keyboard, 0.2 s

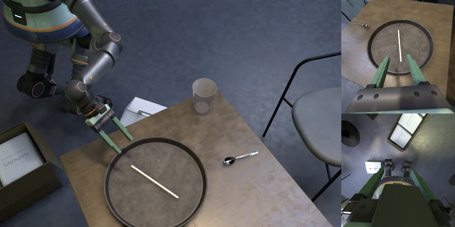R -714 753 976, 0 100 0, -90 0 43, 80. L -151 959 562, 59 69 -42, -58 1 -81, 49. Camera 1082, 0 81 58, 100 0 0

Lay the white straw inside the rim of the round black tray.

L> a9 r28 w11 z31
